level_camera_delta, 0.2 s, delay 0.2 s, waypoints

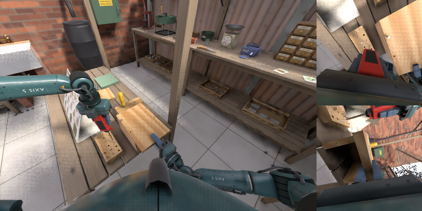R -24 501 293, -63 0 78, 0 -100 0, 18. L -250 415 320, 1 100 -1, 100 -1 1, 42. Base. Head 0 44. Camera 630, 0 70 72, 100 0 0

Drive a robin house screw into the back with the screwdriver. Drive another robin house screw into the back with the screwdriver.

R500500500500500500482 L500470500500500500490 B500500500
